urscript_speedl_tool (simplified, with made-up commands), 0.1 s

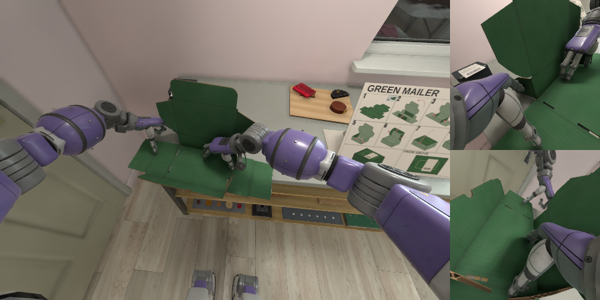R -23 566 342, -4 100 3, -88 -5 46, 96, tips 15 -13 123, 24 106 124, 6 106 125, -10 40 66. L -235 547 425, 32 92 -20, -67 7 -74, 96, tips 15 12 123, 21 -104 125, 6 -108 125, -10 -40 66. Base. Head 5 55. Camera 1381, 0 82 57, 100 0 0

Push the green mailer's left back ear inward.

right: speedl(in_tool([0.000, 0.000, 0.000, 0.00, 0.00, 0.00]), a=5)
right: rq_move(20)
right: set_thumb([0.000, 0.000, 0.000])
right: set_index([0.000, 0.000, 0.000])
right: set_middle([0.012, 0.001, -0.007])
right: set_ring([0.000, 0.000, 0.000])
left: speedl(in_tool([-0.047, 0.054, -0.024, 0.02, -0.14, 0.06]), a=5)
left: rq_move(0)
left: set_thumb([0.000, 0.000, 0.000])
left: set_index([0.018, -0.009, -0.007])
left: set_middle([0.002, 0.017, 0.000])
left: set_ring([0.000, 0.000, 0.000])
set_base([0.000, 0.000, 0.00])
set_head([0.00, 0.00])
